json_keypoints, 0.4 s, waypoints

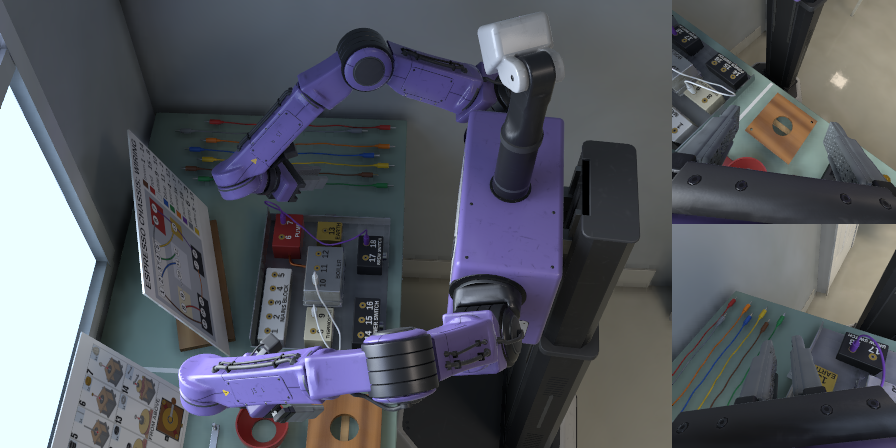R 422 -169 174, -64 -52 -57, -63 77 1, 19. L 361 324 249, -59 -39 -71, -55 83 0, 94. Base. Camera 164 906 1624, 11 -55 -83, -99 -15 -3
{"right": {"points": [498.2, -106.3, 242.7, 434.2, -183.9, 174.2, 409.2, -153.4, 174.4]}, "left": {"points": [432.0, 370.7, 333.6, 329.7, 371.1, 248.8, 392.7, 276.1, 249.0]}, "base": [0.0, 0.0, 0.000]}

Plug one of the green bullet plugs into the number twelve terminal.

{"right": {"points": [520.0, -268.3, 122.8, 415.3, -298.7, 68.8, 411.3, -259.9, 68.9]}, "left": {"points": [432.1, 370.2, 333.7, 329.7, 370.7, 249.0, 392.7, 275.7, 249.1]}, "base": [0.2, 0.0, 0.000]}
